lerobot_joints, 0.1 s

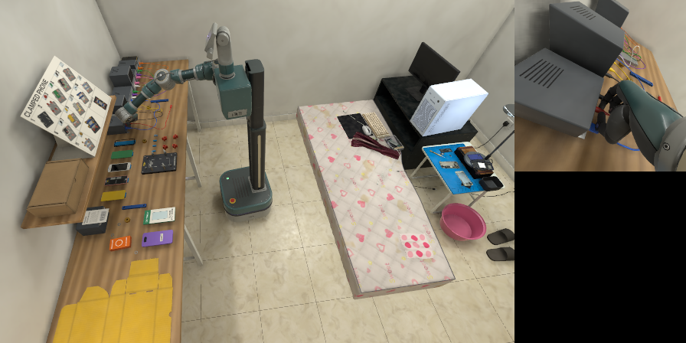R joints 80 16 -116 40 -113 83 -44, 695 -277 26, 18 -9 -98, -17 -98 6, 0, tips 14 38 106, 19 55 108, 7 45 63, -10 43 55, -22 42 51. Torso joints 701. Base. Camera 191 1244 1305, -14 -59 -80, -97 24 -1
{"j1.pos": 80.5, "j2.pos": 16.2, "j3.pos": -116.0, "j4.pos": 39.6, "j5.pos": -112.7, "j6.pos": 82.7, "j7.pos": -43.6, "grip.pos": 0, "thumb_x.pos": 14.0, "thumb_y.pos": 37.6, "thumb_z.pos": 105.5, "index_x.pos": 18.6, "index_y.pos": 55.4, "index_z.pos": 108.4, "middle_x.pos": 6.7, "middle_y.pos": 45.5, "middle_z.pos": 62.6, "ring_x.pos": -9.8, "ring_y.pos": 43.5, "ring_z.pos": 55.5, "little_x.pos": -22.0, "little_y.pos": 41.6, "little_z.pos": 50.6, "t1.pos": 701.3, "forward.pos": 0.0, "left.pos": 0.0, "turn_left.pos": 0.0}

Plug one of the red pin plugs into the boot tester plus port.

{"j1.pos": 80.2, "j2.pos": 15.6, "j3.pos": -115.7, "j4.pos": 37.5, "j5.pos": -112.7, "j6.pos": 81.8, "j7.pos": -45.0, "grip.pos": 0, "thumb_x.pos": 20.0, "thumb_y.pos": 58.0, "thumb_z.pos": 91.2, "index_x.pos": 23.2, "index_y.pos": 35.1, "index_z.pos": 92.3, "middle_x.pos": 6.7, "middle_y.pos": 45.5, "middle_z.pos": 61.8, "ring_x.pos": -9.9, "ring_y.pos": 43.6, "ring_z.pos": 55.4, "little_x.pos": -21.6, "little_y.pos": 41.5, "little_z.pos": 50.7, "t1.pos": 701.2, "forward.pos": -0.2, "left.pos": 0.0, "turn_left.pos": 0.0}
